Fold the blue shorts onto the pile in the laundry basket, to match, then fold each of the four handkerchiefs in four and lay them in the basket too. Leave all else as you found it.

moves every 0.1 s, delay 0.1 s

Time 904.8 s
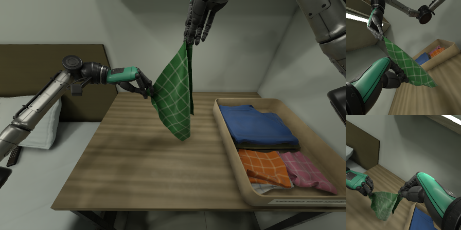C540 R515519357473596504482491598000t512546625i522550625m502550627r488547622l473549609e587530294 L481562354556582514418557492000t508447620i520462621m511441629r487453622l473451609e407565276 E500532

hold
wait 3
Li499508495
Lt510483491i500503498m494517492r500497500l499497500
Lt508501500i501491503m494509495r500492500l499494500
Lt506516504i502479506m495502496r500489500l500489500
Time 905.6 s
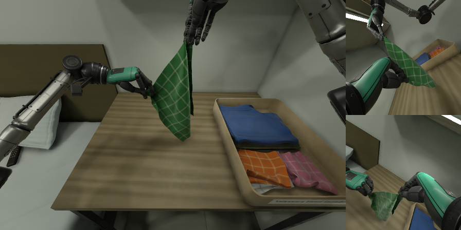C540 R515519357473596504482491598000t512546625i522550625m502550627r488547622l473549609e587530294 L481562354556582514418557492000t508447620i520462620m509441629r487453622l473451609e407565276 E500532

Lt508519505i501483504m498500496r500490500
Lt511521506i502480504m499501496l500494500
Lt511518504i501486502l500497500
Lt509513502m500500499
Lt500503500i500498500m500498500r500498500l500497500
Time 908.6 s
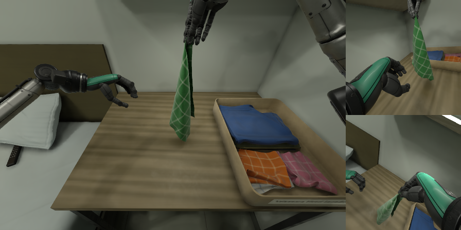C540 R515519357473596504482491598000t512546625i522549625m502550627r488547622l473549609e587530294 L465566352560580496443540428031t515476624i521430625m504430625r487430622l473428609e392560262 E500532

L493502499487487498500
L493503499488487497500
L493503498488487497500
L495503497490488493500
L497503497492489489500
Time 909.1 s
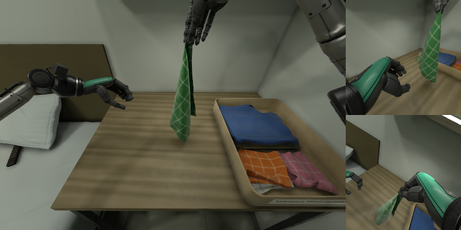C540 R515519357473596504482491598000t512546625i522549625m502550627r488547622l473549609e587530294 L462568351566575493464523409031t515476624i521430625m504430625r487430622l473428609e388557257 E500532

L498504497493490486500
L499504498494490485500
L499505498495490485500e494499485
L499505497495491486500
L499505496494491486500
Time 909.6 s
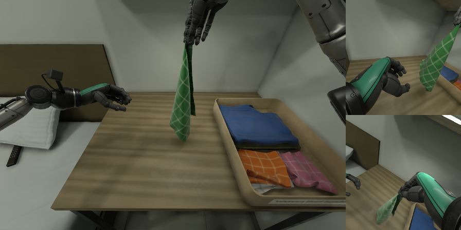C540 R515519357473596504482491598000t512546625i522549625m502550627r488547622l473549609e587530294 L461569350583556499487517402031t515476624i521430625m504430625r487430622l473428609e385557249 E500532

L500505496494490485500
L499504497494490485500
L499505497494490485500
L500505497494490486500
L501504496494491486500
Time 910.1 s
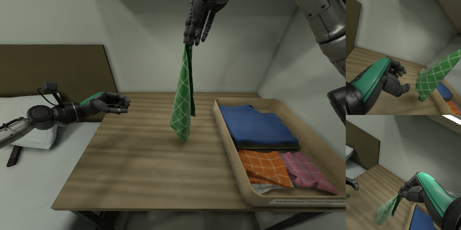C540 R515519357473596504482491598000t512546625i522549625m502550627r488547622l473549609e587530294 L461571349594533510509507401031t515476624i521430625m504430625r487430622l473428609e383557243 E500532

L501502497496494491500
L500501499499498496500
hold
hold
hold
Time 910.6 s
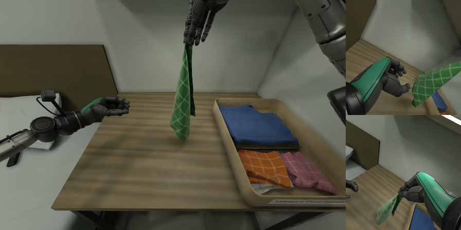C540 R515519357473596504482491598000t512546625i522550625m502550627r488547622l473549609e587530294 L461572348596521517518500402031t515476624i521430625m504430625r487430622l473428609e382559240 E500532

hold
hold
hold
hold
R499500498500495500500
R498500497501490500500
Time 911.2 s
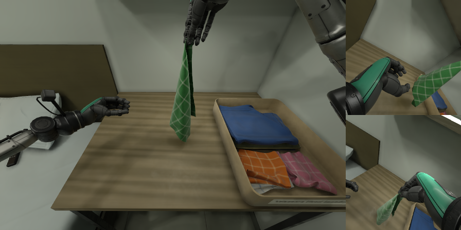C540 R514519357473596503481491598000t512546625i522549625m502550627r488547622l473549609e587530294 L461572348596521517518500402031t515476624i521430625m504430625r487430622l473428609e382559240 E500532

R497500496501487500500
R497500496501487500500
R497500497501487500500
R497500497502487501500
R497500496501487501500
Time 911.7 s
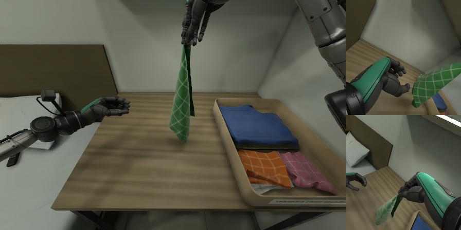C540 R513519355473596499459489591000t512546624i522549625m502550627r488547622l473549609e587532294 L461572348596521517518500402031t515476624i521430625m504430625r487430622l473428609e382559240 E500532

R497500496501487500500t508538479
R497499497501487500500
R497500497502487500500
R497500496502487500500
R497500496501487500500
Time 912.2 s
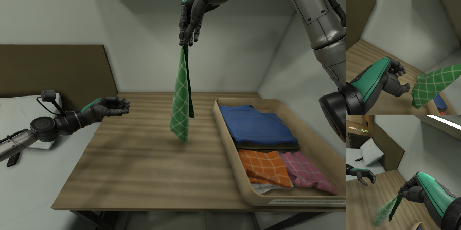C540 R511519353473596495439487578000t512546624i522549625m502550627r488547622l473549609e586533294 L461572348596521517518500402031t515476624i521430625m504430625r487430622l473428609e382559240 E500532

R497500497501486500500
R497500497501486500500e498498500
R497500497501487501500
R498500497501487501500
R497500496501487500500
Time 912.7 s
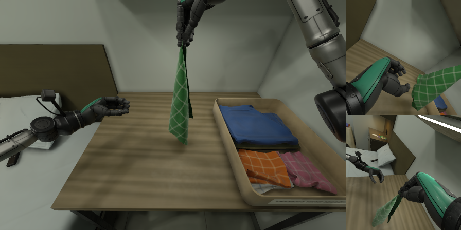C540 R510519352474596491422485561000t512546624i522549625m502550627r488547622l473549609e584533295 L461572348596521517518500402031t515476624i521430625m504430625r487430622l473428609e382559240 E500532

R497500496501487500500
R496499496502487500500
R497500497502487500500
R497500497501487500500
R497500496501487500500
